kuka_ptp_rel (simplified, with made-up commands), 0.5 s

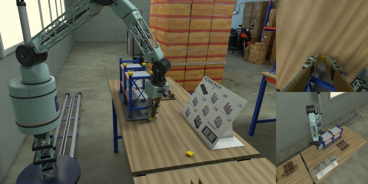R joints 34 53 92 12 44 32, 719 -397 47, -6 21 -98, -96 -27 0, 26. Torso joints 221. Base. Camera 294 -1469 658, 28 89 -37, 96 -29 1

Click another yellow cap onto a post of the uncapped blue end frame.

PTP_REL {A1 -2.13, A2 -3.13, A3 -7.44, A4 -1.08, A5 10.27, A6 2.35}
GRIP(15.3)
